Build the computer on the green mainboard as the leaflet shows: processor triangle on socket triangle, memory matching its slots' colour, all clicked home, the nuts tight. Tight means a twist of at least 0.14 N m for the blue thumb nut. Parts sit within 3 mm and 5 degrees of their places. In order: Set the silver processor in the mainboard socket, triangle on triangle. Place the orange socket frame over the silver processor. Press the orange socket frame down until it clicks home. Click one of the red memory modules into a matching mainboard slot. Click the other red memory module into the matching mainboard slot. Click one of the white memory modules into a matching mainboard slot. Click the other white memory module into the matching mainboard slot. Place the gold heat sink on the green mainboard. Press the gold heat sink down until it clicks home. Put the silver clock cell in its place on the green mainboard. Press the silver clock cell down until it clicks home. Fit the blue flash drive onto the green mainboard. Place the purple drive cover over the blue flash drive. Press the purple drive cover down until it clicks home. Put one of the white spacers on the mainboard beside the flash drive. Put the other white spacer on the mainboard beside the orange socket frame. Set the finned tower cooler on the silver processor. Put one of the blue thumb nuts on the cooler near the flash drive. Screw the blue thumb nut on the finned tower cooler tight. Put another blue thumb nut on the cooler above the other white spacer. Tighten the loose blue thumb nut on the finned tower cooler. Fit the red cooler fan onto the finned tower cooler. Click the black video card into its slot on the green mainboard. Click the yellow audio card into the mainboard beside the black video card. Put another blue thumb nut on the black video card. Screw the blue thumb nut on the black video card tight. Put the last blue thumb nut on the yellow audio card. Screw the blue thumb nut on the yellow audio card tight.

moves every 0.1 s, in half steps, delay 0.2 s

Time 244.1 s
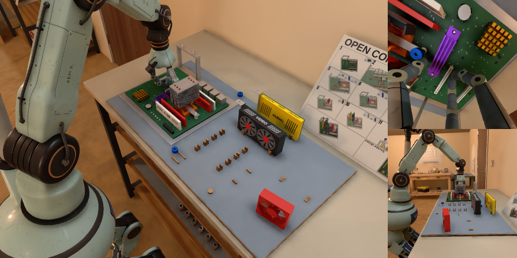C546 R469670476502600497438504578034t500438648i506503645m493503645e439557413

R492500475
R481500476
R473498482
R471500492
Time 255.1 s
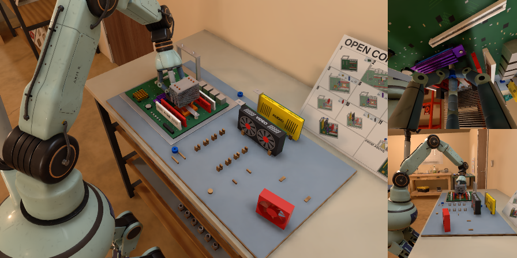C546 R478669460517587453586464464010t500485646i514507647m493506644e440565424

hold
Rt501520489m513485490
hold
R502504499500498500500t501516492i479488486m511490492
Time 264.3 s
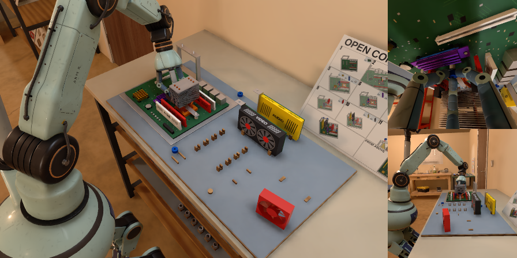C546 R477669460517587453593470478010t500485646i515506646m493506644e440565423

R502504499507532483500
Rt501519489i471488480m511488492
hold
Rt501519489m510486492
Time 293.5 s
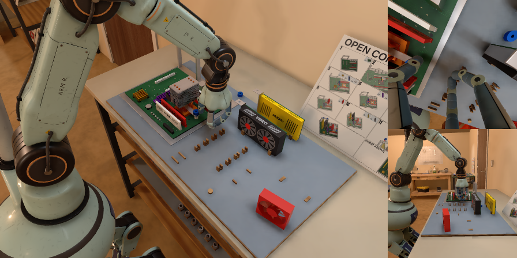C546 R509670422499600503560504420037t500435647i506503645m493503645e449551391

R474500502
R478500509
R487500518
R496500522
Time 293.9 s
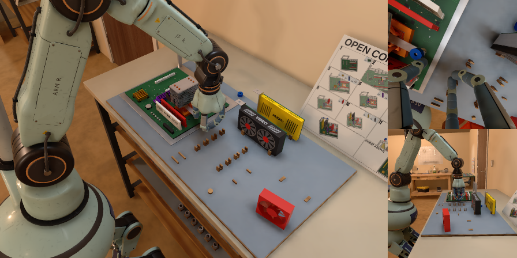C546 R503670422498600503562503421035t500437647i506503645m493503645e446550390

R506500524
R516500523
R527500518
R527500509
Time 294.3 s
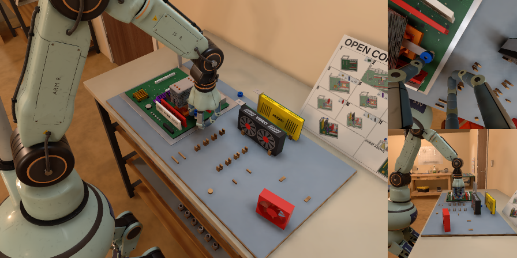C546 R503670426498600503563503422040t500429646i506503645m493503645e447551392

R520498503
hold
hold
hold
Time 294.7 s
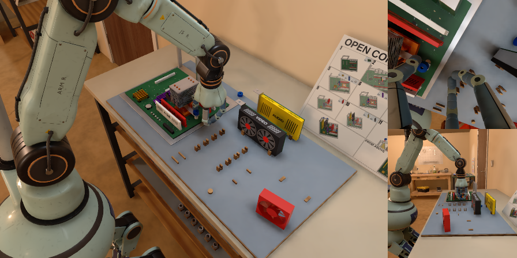C546 R506670428498600503562503422042t500427645i506503645m493503645e449552393

R497498504
R494496510
R494488510
R498482501
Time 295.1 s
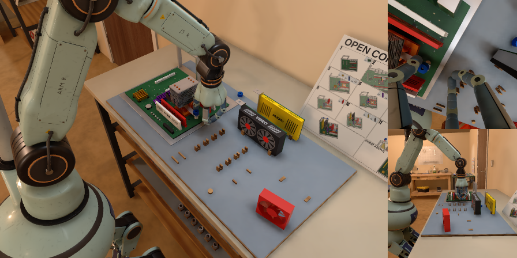C546 R506670429498600503562503421040t500431646i506503645m493503645e448552393

R506482481
R511486470
R509492478
hold
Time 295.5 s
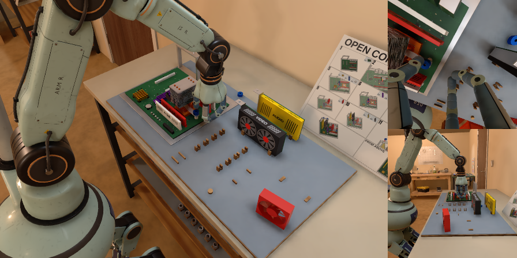C546 R507666425499600503562503421039t500432646i506503645m493503645e447550391

hold
hold
Rt500512500i510507501m490507501
Rt500533501
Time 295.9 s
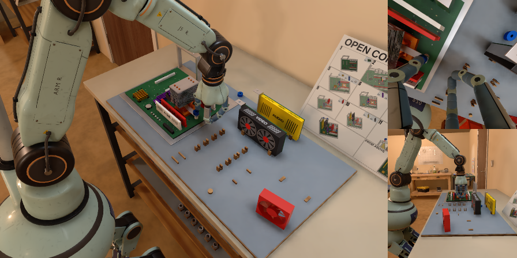C546 R507666425498600503562503421039t500432646i506503645m493503645e447550391

Rt500529501i511507501m490507501
Rt500524501
Rt500521499
hold
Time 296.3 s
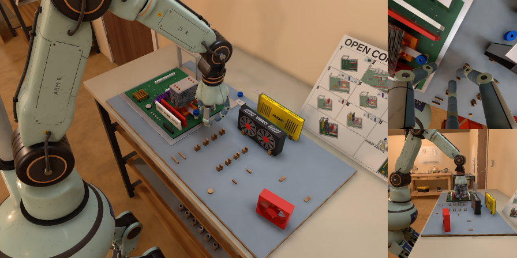C546 R507666425498600503562503421033t500466648i518510646m483510646e447550391

hold
hold
hold
R499496503501486502500t500501500i499500500
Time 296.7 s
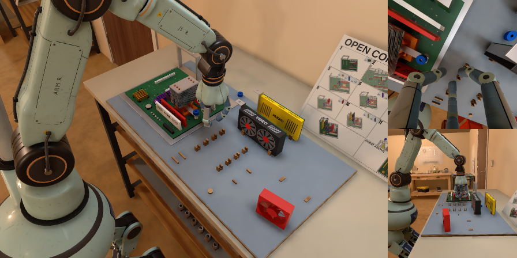C546 R507666425498600503562503421026t500479647i518511647m482510646e447550391

R496490505505466504500i499499500
R493486508510442506500m500499500
R492484511513422507500
R490484512517412507500
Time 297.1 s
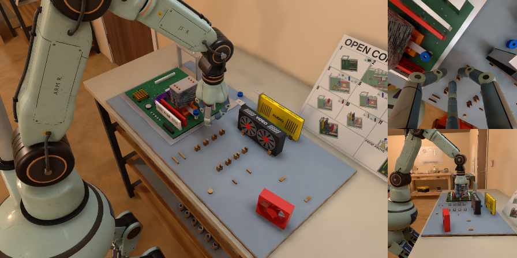C546 R506664426494600506579508440025t500480647i518510647m482510646e447550391

R488484513519408506500
R491484513522410504500
R489484514524410503500
R488486513528408502500
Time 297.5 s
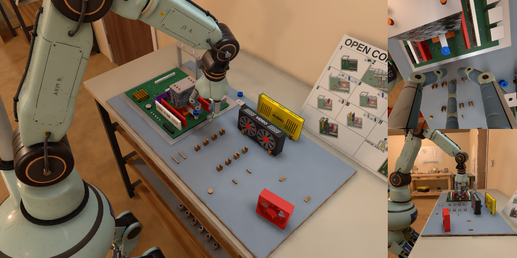C546 R503660429482598514598516513024t500480647i517510647m482510646e448551390

R488488513530408498500
R489492514532410497500
R489496514534410496500
R491504513538414494500
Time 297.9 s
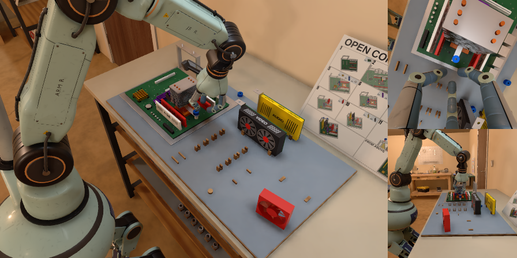C546 R501657432473594519572506569024t500480647i517510647m482510646e450552390

R490512512539418493500
R490522512538424494500
R492530511533438494500
R495530507524456494500
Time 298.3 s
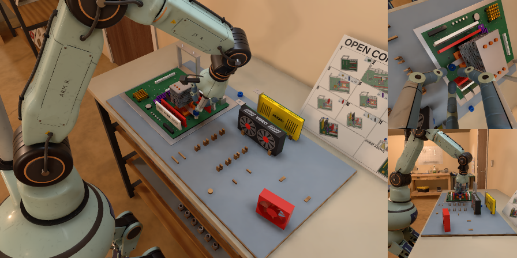C546 R498661435462588526513477596024t500480647i517510647m482510646e455555392

R496526505515474495500
R498514501507488496500
R500504500
R500500500
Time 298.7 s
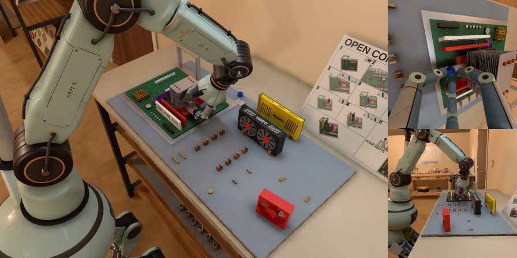C546 R497665436459587528495467594024t500480647i517510647m482510646e458557393

hold
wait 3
R495510503501500502500
R492518506
R492518506
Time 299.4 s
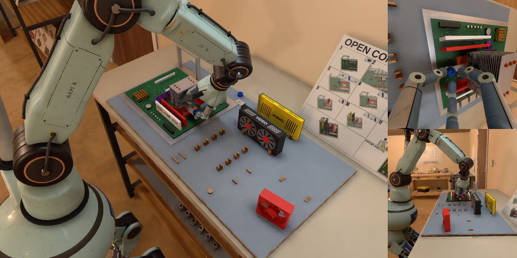C546 R497666436459587529496467594024t500480647i517510647m482510646e459558393

R493516504498500501500
R495510503
R498506501
R500502500
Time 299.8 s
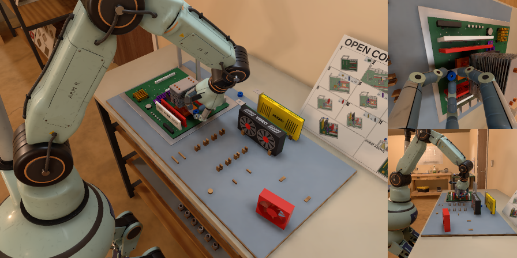C546 R495669438458587528496467594024t500480647i517510647m482510646e460559394

hold
hold
Ri496498500m504498500
hold
Ri496498500m504498500
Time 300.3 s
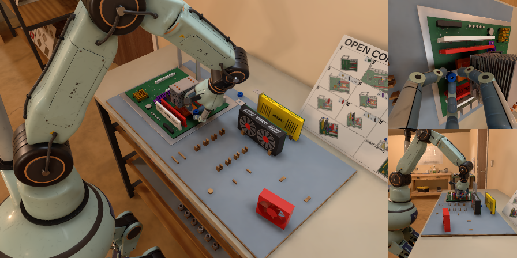C546 R495669438458587528496468594022t500480647i516509647m484509647e460559394

Ri496498500m500501500
Ri496498500
Ri496498500
Rt500502499i498499499m502499499
Rt500507497i493496495m509495496
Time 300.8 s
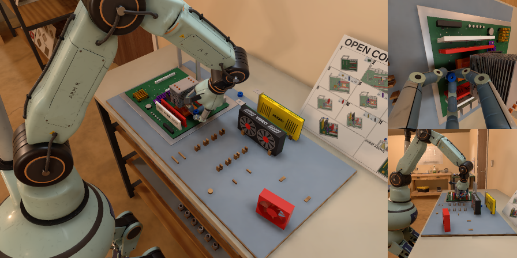C546 R495669438458587528496468594016t500482646i511507646m485509646e460559394

Rt500514494i484491490m517490491
Rt500517492i479488485m522487486
Rt500512494i485491490m517489489
Rt500512494i489492493m517489489
Rt500513493m518488488
Rt500514493i488491492m519487487
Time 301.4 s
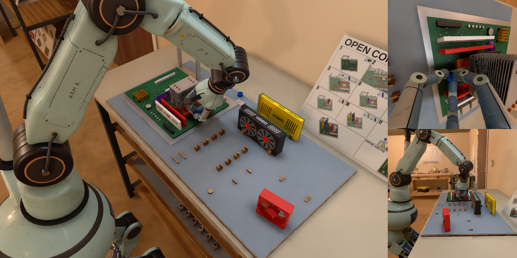C546 R495669438458586528496467594011t500484645i507505644m487508646e460559394

Rt500515492i487491491m520487486
R498502501500510500500i486490491m521486486
R497502499500524500500t500516491i485490490m522485484
R497502499500534500500t500517491
R496502497500538500500t500518490i483489489m523484483
R496502497500538500500
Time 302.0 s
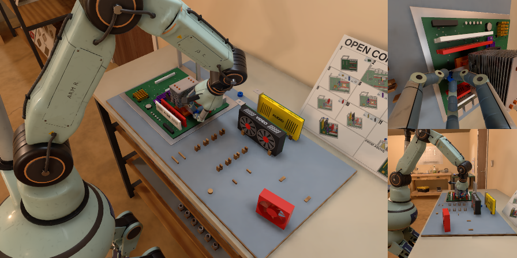C546 R495669438464586535514467593010t500484645i507505644m487508646e458557393

R497502499499538498500
R497502499499538498500
R497502499500538500500
R497502499498540505500
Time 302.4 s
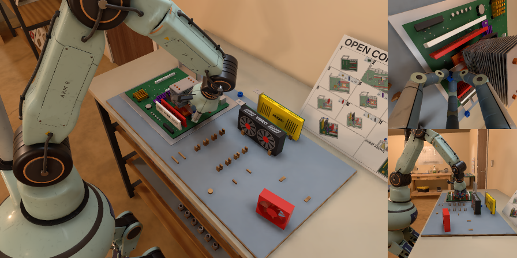C546 R495669438476586544540467586010t500484645i507505644m487508646e453553390

R497502499493540513500
R500502500491540518500i485489489m522483483
R498502501490540521500
R498502501493530517500
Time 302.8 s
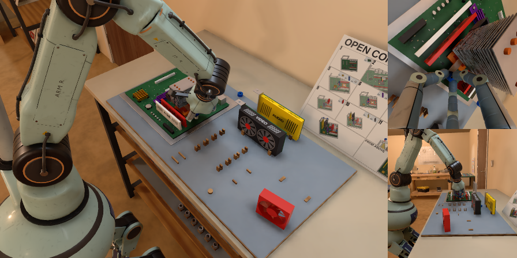C546 R495669438481586547564475573010t500484645i507504644m488509646e451552389

R498502501496514509500
Ri484491490m520481483
hold
hold
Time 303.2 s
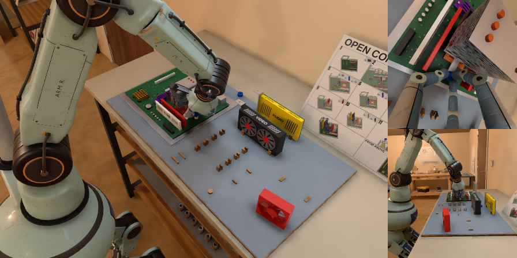C546 R495669438481586547575482564010t500483645i508503644m488509645e451552389

R497502499502488495500t500510495i491496495m511490493
R497500499503476489500t500499500i499500500m501500500
R499496498504466487500t500498500i502501500m498501500
R501494497506458486500t500497500m498501500
